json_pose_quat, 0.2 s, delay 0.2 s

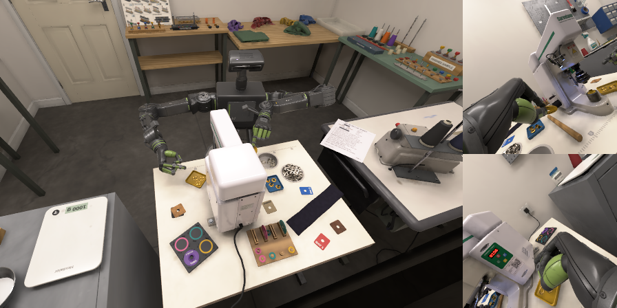R 575 -296 856, 36 92 -17, 93 -37 0, 0, tips 21 44 80, 17 48 125, 6 44 74, -10 40 66, -22 39 60. L 469 8 867, 69 -31 -66, -65 12 -75, 0, tips 16 -39 125, 18 -52 126, 6 -45 64, -10 -42 57, -22 -41 52. Base. Camera 1118 -175 1515, -67 9 -73, 8 100 4
{"right": {"position": [0.575, -0.296, 0.856], "rotation": [0.363, -0.634, -0.430, -0.531], "gripper": 0.000, "thumb": [0.021, 0.044, 0.080], "index": [0.017, 0.048, 0.125], "middle": [0.006, 0.044, 0.074], "ring": [-0.010, 0.040, 0.066], "little": [-0.022, 0.039, 0.060]}, "left": {"position": [0.469, 0.008, 0.867], "rotation": [0.198, -0.553, 0.723, -0.365], "gripper": 0.000, "thumb": [0.016, -0.039, 0.125], "index": [0.018, -0.052, 0.126], "middle": [0.006, -0.045, 0.064], "ring": [-0.010, -0.042, 0.057], "little": [-0.022, -0.041, 0.052]}, "base": [0.000, 0.000, 0.000]}

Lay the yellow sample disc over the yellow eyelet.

{"right": {"index": [0.017, 0.049, 0.125], "middle": [0.006, 0.043, 0.075]}, "left": {"position": [0.449, -0.070, 0.858], "rotation": [0.267, -0.536, 0.664, -0.448], "gripper": 0.001, "thumb": [0.018, -0.049, 0.122], "index": [0.018, -0.043, 0.123], "little": [-0.022, -0.042, 0.053]}}
